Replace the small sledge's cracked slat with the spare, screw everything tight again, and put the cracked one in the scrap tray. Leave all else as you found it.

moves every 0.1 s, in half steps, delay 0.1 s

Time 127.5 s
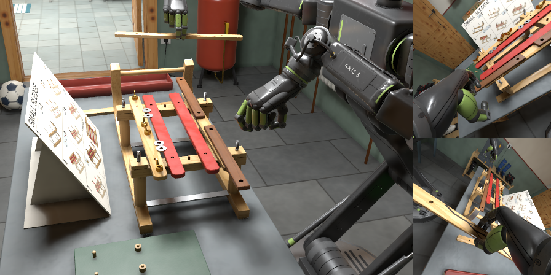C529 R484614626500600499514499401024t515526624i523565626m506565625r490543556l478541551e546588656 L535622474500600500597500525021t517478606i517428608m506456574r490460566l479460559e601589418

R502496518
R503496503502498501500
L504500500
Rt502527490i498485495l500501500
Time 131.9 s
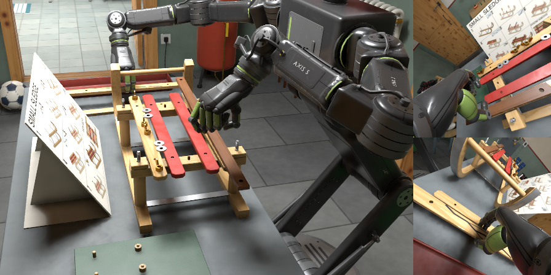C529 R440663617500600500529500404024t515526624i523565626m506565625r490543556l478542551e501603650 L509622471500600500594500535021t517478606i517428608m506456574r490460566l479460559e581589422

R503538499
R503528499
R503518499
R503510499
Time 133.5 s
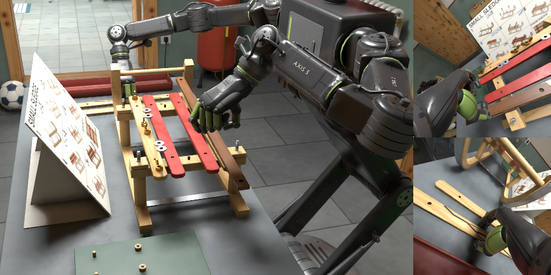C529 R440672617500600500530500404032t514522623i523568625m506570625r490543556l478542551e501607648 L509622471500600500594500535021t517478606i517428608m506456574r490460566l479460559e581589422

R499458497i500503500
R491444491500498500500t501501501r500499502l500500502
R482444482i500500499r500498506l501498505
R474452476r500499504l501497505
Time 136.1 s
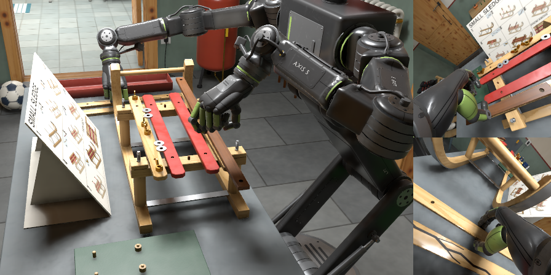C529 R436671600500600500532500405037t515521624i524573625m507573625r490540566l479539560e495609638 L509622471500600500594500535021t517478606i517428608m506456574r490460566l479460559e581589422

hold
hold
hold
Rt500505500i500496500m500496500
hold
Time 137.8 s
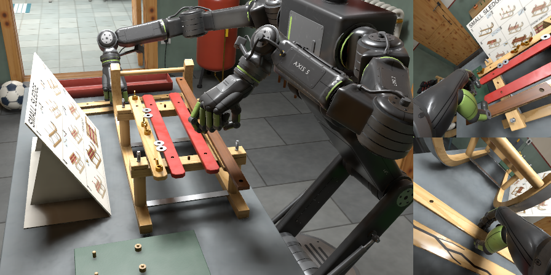C529 R435672600500600500532500405024t515524624i523564625m506564624r490540562l479539556e495609638 L509622471500600500594500535021t517478606i517428608m506456574r490460566l479460559e581589422

R503494499r500500497l500500498
R503486499l500500498
R501472503r500501497l500500498
R500456513
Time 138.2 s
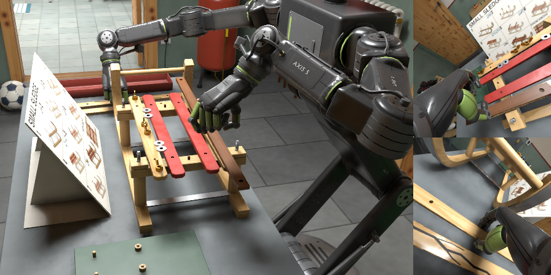C529 R435671600500600500532500405024t515525624i523564625m506564624r490540559l479540554e495608638 L509622471501600500594500535021t517478606i517428608m506456574r490460566l479460559e581589422

R498450521l500501498
R495454529
R493460528r499501499
R494464526
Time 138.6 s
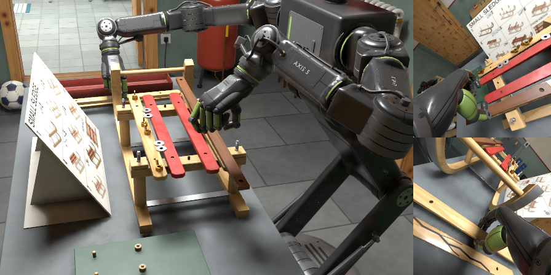C529 R434662604500600500532500405024t515525624i523564625m506564625r490541557l478541552e495605640 L509622471500600500594500535021t517478606i517428608m506456574r490460566l479460559e581589422

R495452524
R498432521r500501499l500501499e495466506
R500412513
R502398505
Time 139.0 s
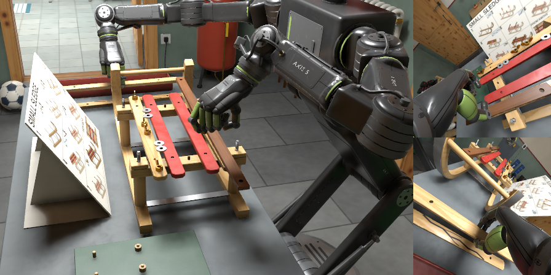C529 R432649610500600500532500405024t515525624i523564625m506564625r490542556l478542551e494597642 L509622471501600500594500535021t517478606i517428608m506456574r490460566l479460559e581589422

R502394501
R503394499
R503400495
R505408489500504500500
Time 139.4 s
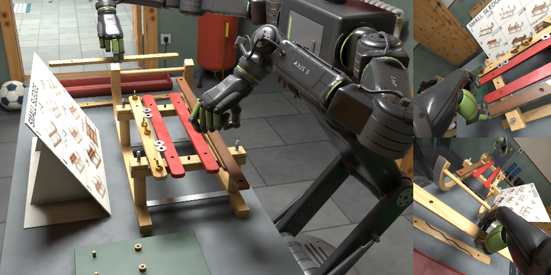C529 R432629611500600500532500405024t515525624i523564625m506564625r490542556l478542551e494591642 L509622471500600500594500535021t517478606i517428608m506456574r490460566l479460559e581589422

R508428475501510498500e498470499 Le498500499
R512452454500518500500e505482512
R514474431500526500500
R517490417500532500500
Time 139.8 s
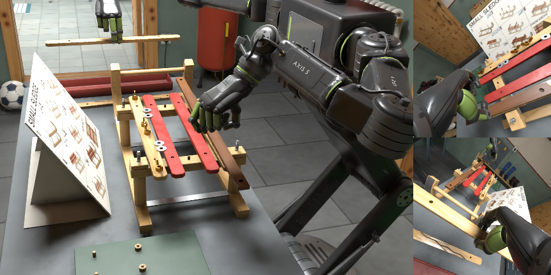C529 R434613605500600500525500403024t515525624i523564625m506564625r490542556l478542551e494585642 L509622471500600500594500535021t517478606i517428608m506456574r490460566l479460559e581589422

R519498409500536500500
R521500408499536502500
R522500406499536502500
R521500405499536502500
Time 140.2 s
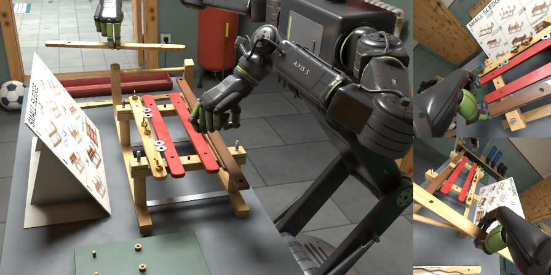C529 R438612583500600501496501400024t515525624i523564625m506564625r490542556l478542551e496587645 L509622471501600500594500535021t517478606i517428608m506456574r490460566l479460559e581589422

R519498404499536502500e489494486
R520498407500538500500e487490480
R521498408500538500500e481492470
R520498407497536501500e479492462
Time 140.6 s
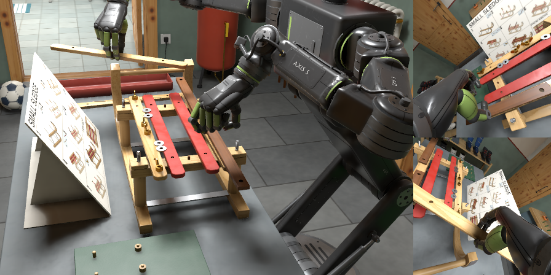C529 R442613565500600501472501404024t515525624i523564625m506564625r490542556l478542551e494586643 L509622471500600500594500535021t517478606i517428608m506456574r490460566l479460559e581589422

R520500407497536501500
R521500408499536502500
R521498408499536502500
R521498408500538500500
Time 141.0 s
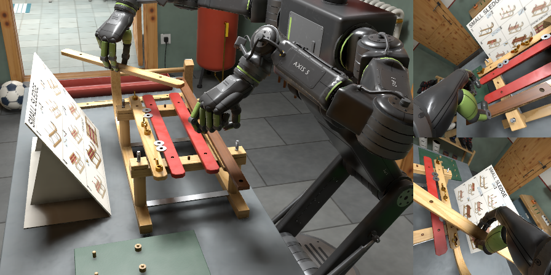C529 R447613544500600500447500415024t515525624i523564625m506564625r490542556l478542551e489584632 L509622471500600500594500535021t517478606i517428608m506456574r490460566l479460559e581589422

R520498407500538500500
R520500407499536502500e479480407
R521500410499536502500e486478403
R521498412500536500500e492482400
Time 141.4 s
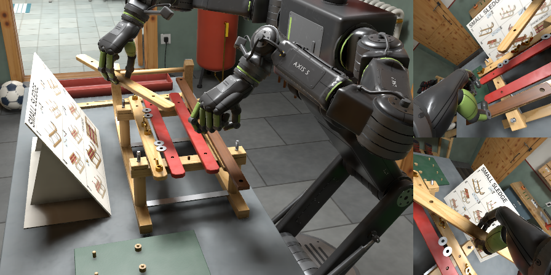C529 R451614524500600500425500433024t515525624i523564625m506564625r490542556l478542551e484581614 L509622471500600500594500535021t517478606i517428608m506456574r490460566l479460559e581589422

R521498419500534500500e498488401
R518500428499528502500e504490415
R513498444499522502500
R510496458500518500500
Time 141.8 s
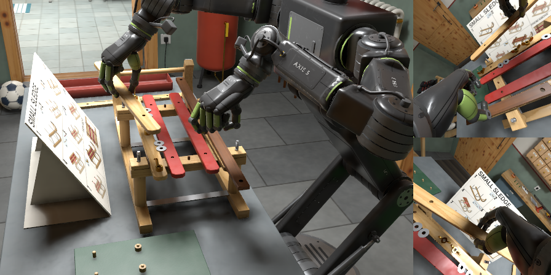C529 R455614503500600500410500456024t515525624i523564625m506564625r490542556l478542551e484577590 L510622471500600500594500535021t517478606i517428608m506456574r490460566l479460559e581589422

R508496475498512499500
hold
R501498503499500502500
Rt501526492i499489497r500501500
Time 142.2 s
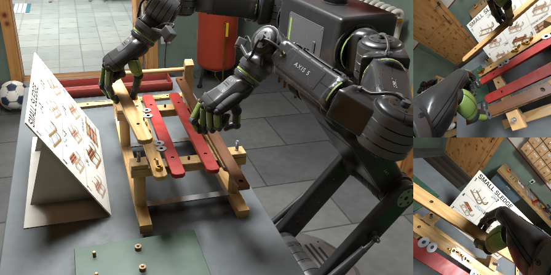C529 R457614498501600500407501463024t515525624i523564625m506564625r490542556l478542551e485577585 L510622471500600500594500535021t517478606i517428608m506456574r490460566l479460559e581589422

hold
hold
hold
R502498505
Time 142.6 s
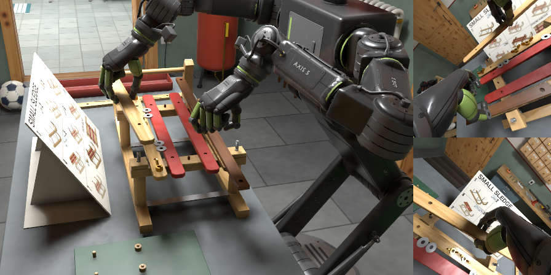C529 R456614499500600500407500462024t514525624i523564625m506564625r490543556l478542551e485577585 L510622471500600500594500535021t517478606i517428608m506456574r490460566l479460559e581589422

hold
hold
hold
B499500500
B492504496
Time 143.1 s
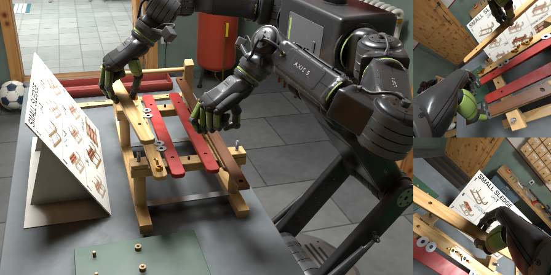C529 R456614499500600500407500462024t514525624i523564625m506564625r490543556l478542551e485577585 L510622471500600500594500535021t517478606i517428608m506456574r490460566l479460559e581589422

B480511490
B467518484
B458523481
B453526479
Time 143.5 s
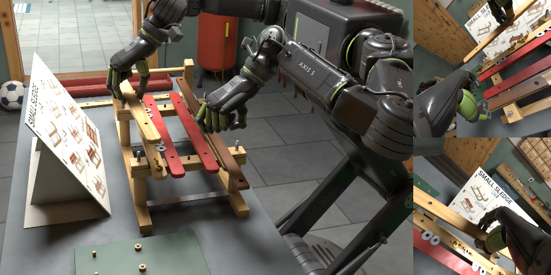C529 R463615502500600500406500465024t514525624i523564625m506564625r490543556l478542551e494577588 L515623472501600500595499533021t517478606i517428608m506456574r490460566l479460559e587589421

B455525479
B462521482
B473514487
B487507494
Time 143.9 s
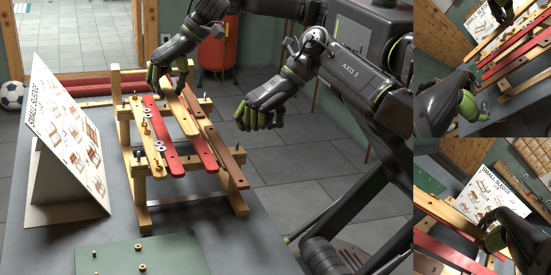C529 R486614506499600500404499471024t514525624i523564625m506564625r490543556l478542551e522577590 L536622473500600500596500526021t517478606i517428608m506456574r490460566l479460559e602589418

hold
hold
Rt503525492m500488495
hold
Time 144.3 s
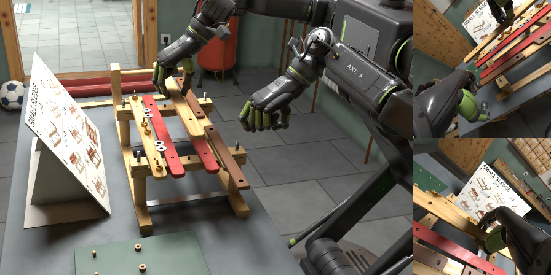C529 R485615507500600500404500472024t514525624i523564625m506564625r490543556l478542551e523577590 L536622474501600500597500526021t517478606i517428608m506456574r490460566l479460559e602589418

hold
R507494503500500500500
hold
hold
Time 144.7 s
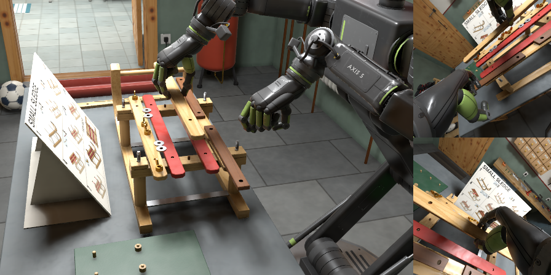C529 R486614507500600500404500472024t515525624i524564625m507564625r490543556l478542551e523577590 L537622473500600500597500526021t517478606i517428608m506456574r490460566l479460559e603589418

hold
R503518503
R507540505
R506552507
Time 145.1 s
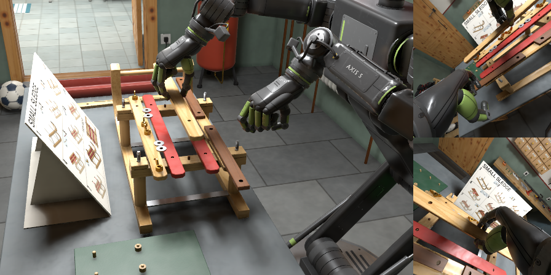C529 R486618507500600500404500472024t515525624i524564625m507564625r490543556l478542551e522579591 L536622473500600500597500526021t517478606i517428608m506456574r490460566l479460559e603589418

R502554507499502502500
R502546507
R504532506
R503514503
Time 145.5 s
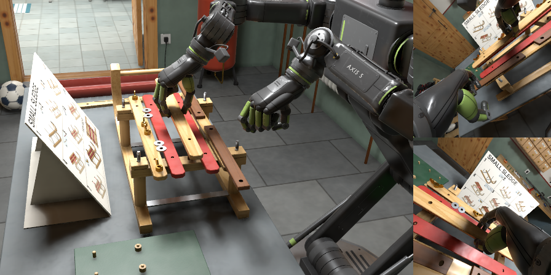C529 R487629508500600500404500472024t515525624i524564625m507564625r490543556l478542551e522585592 L536622473500600500597500526021t517478606i517428608m506456574r490460566l479460559e603589418

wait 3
R501498503
hold
hold
R501502503
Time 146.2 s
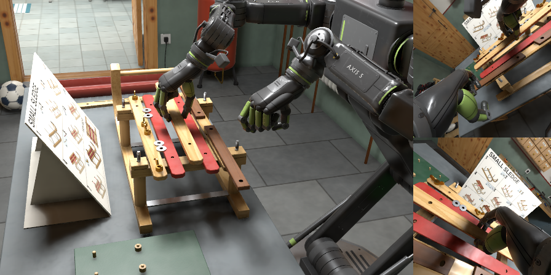C529 R487630508500600500404500472024t515525624i524564625m507564625r490543556l478542551e522586592 L536622473500600500597500526021t517478606i517428608m506456574r490460566l479460559e603589418

R501508503
R501512503
R501512503
R501512503
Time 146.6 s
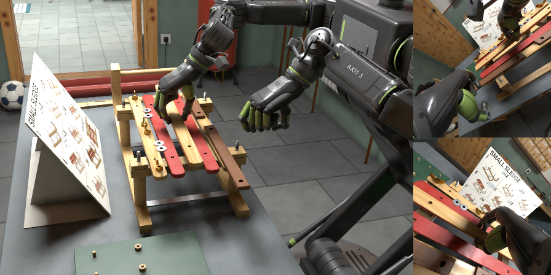C529 R486632508500600500404500472024t515525624i524564625m507564625r490543556l478542551e522587592 L536622473500600500597500526021t517478606i517428608m506456574r490460566l479460559e603589418

R501510503
R501506503t504525492e500498500
R501504503
R501502503
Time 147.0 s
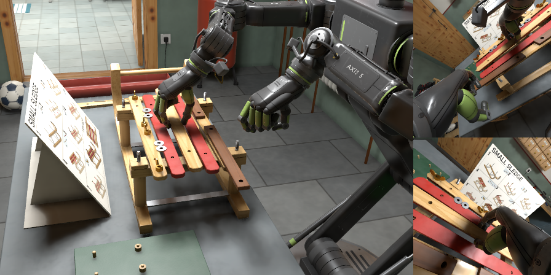C529 R486635508500600500404500472024t515525624i524564625m507564625r490543556l478542551e522588592 L536622473500600500597500526021t517478606i517428608m506456574r490460566l479460559e603589418

R501502503
hold
R502500501
hold
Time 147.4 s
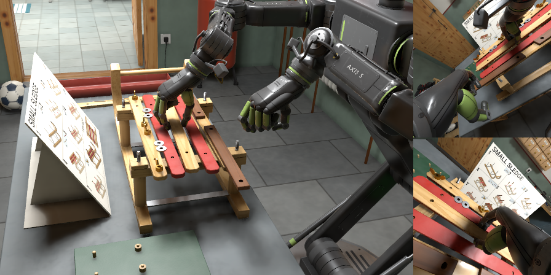C529 R486636508500600500404500472024t516525624i524565625m507564625r490543556l478542551e522588592 L536622473500600500597500526021t517478606i517428608m506456574r490460566l479460559e603589418

hold
hold
Rt501525492m499488495
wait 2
R502494505500494500500
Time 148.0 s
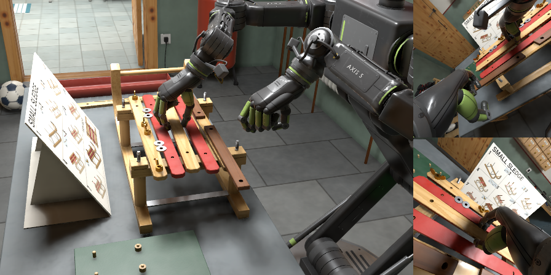C529 R486636508500600500404500472024t516525624i524564625m506564625r490543556l478542551e522588592 L536622473500600500597500526021t517478606i517428608m506456574r490460566l479460559e603589418

R502492507500492500500
R500494504500494500500
hold
R501500503
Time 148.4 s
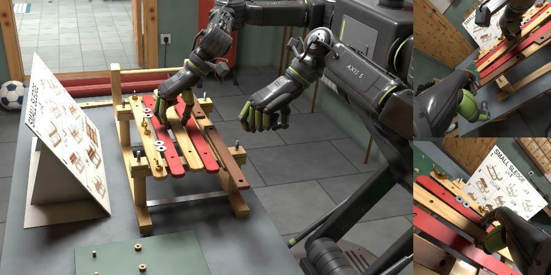C529 R486636508500600500405500468024t515525624i524565625m506564625r490543556l478542551e522588593 L536622473500600500597500526021t517478606i517428608m506456574r490460566l479460559e603589418

hold
R503500503
R503500503
hold
hold
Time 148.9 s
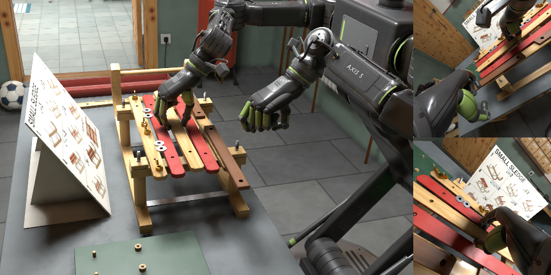C529 R486636508500600500405500468024t515525624i524565625m506564625r490543556l478542551e522588593 L536622473500600500597500526021t517478606i517428608m506456574r490460566l479460559e603589418

hold
R501498503
hold
hold
R501494503500502500500
R502492501500504500500
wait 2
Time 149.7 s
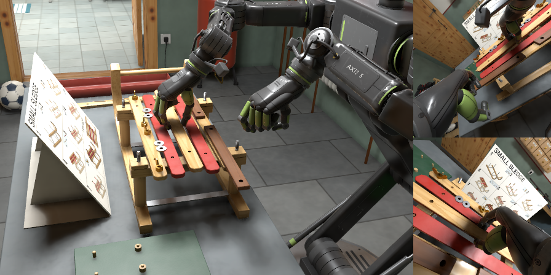C529 R486636508500600500405500470024t515525624i524565625m506564625r490543556l478542551e522588593 L536622473500600500597500526021t517478606i517428608m506456574r490460566l479460559e603589418

R501500503
hold
R501500503
R501500503
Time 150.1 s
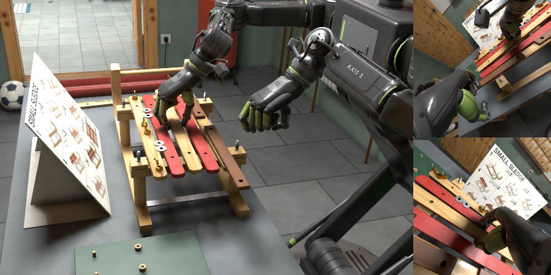C529 R486636508500600500405500470024t515525624i524565625m506564625r490543556l478542551e522588593 L536622473500600500597500526021t517478606i517428608m506456574r490460566l479460559e603589418

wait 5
Rt500513497i500494498m500494497
Rt499500500i500499500m500499500
Rt500498500i500502500m500502500
Rt500496500i500504500m500504500
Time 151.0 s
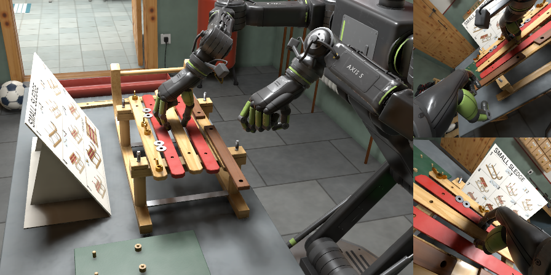C529 R486636508500600500405500470026t515524624i524565625m506565625r490543556l478542551e522588592 L536622473500600500597500526021t517478606i517428608m506456574r490460566l479460559e603589418

Rt500497500i500504500m500503500
hold
R501488503t500496500 L497498503
R501466503i500503500m500501500 L490500505
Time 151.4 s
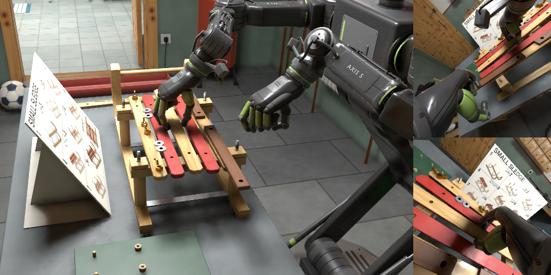C529 R486636508500600500405500470028t515524624i524567625m506567625r490543556l478542551e522588593 L536622473500600500597500526021t517478606i517428608m506456574r490460566l479460559e603589418

R503452510t500498500i500502500m500502500r500499501l500499501 L481502506
R507452522t500501500r500499502l501497503 L474502507
R509464544t500502500r500498506l500499504 L469502508
R512480569500502500500t500502500r500499504l501498504e502486563 L464504510
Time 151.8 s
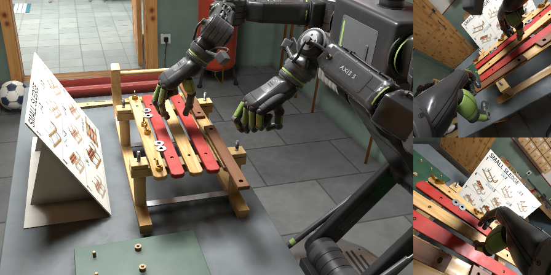C529 R487628510500600500405500470034t515521624i524570625m506570625r490542557l478541552e522585595 L532623474501600500597500526021t517478606i517428608m506456574r490460566l479460559e599590419

R516492587r500499507l501499505 L462504509
R521498598t500501500 L464504510
R521498598500502500500r500499503l500500503 L467502509
R519498591r500500501 L470502506
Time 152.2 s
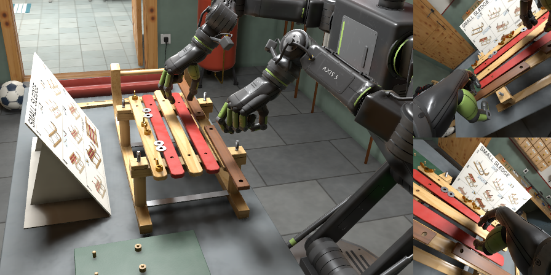C529 R490626530499600500404499471032t515523624i524570625m506570625r490540565l479539558e524584617 L522625475501600500597499526021t517478606i517428608m506456574r490460566l479460559e592591422

R518498582501502498500r500500501l500500501e525496576 L475502503
R516498570 L480502503
R511498556 L483502504501500503500
R510498542 L486502503
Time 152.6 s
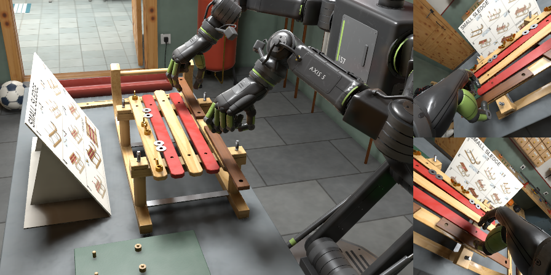C529 R493626546500600500404500472032t515523624i524570625m506570625r490540566l479539559e528583629 L517625476501600500597500526021t517478606i517428608m506456574r490460566l479460559e589591424

R507498526 L490500503
R505498510
hold
hold
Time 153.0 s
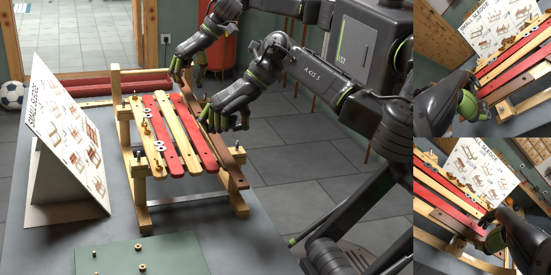C529 R494626552500600500404500472032t515523624i524570625m506570625r490540566l479539559e531584635 L515626477500600500597500526021t517478606i517428608m506456574r490460566l479460559e588592425

hold
hold
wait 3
R503498499t500499501i500502501
Rt499492502i498511503m499492496
